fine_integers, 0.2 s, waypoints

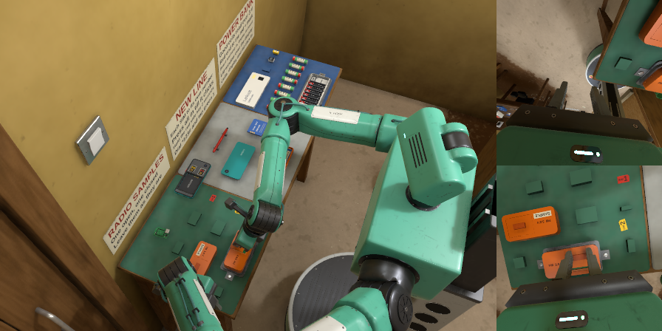R 469 123 51, 36 0 -93, 0 -100 0, 27. L 439 368 81, -38 4 -92, 0 -100 -4, 46. Base. Camera 232 625 1240, 22 -52 -82, -92 -39 0
46870,12289,5073,-30861,-4,-5829,2671,43950,36759,8053,-30415,-140,5989,4609,0,0,0

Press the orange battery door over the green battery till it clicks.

46016,12307,4882,-30863,-5,-5828,1682,43951,36766,8047,-30407,-143,5986,4609,-2,-10,1
